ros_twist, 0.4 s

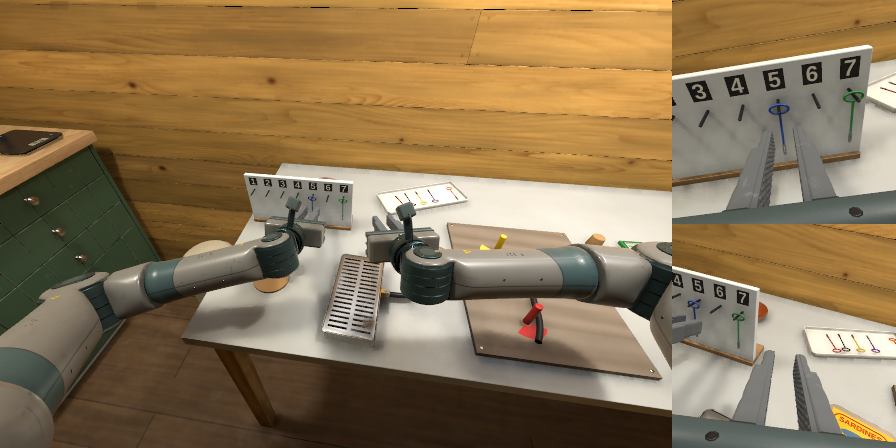R 660 -28 136, 90 22 -38, 24 -97 0, 22. L 729 162 91, 94 -3 -34, -4 -100 0, 22. Base. Camera 139 12 573, 75 10 -66, 14 -99 0

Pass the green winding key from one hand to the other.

right_twist: {linear: {x: 0.043, y: 0.069, z: -0.052}, angular: {x: 0.00, y: -0.02, z: -0.17}}
right_gripper: {position: 0.022}
left_twist: {linear: {x: -0.069, y: 0.032, z: 0.031}, angular: {x: 0.08, y: -0.07, z: -0.84}}
left_gripper: {position: 0.022}
cmd_vel: {linear: {x: 0.000, y: 0.000}, angular: {z: 0.000}}
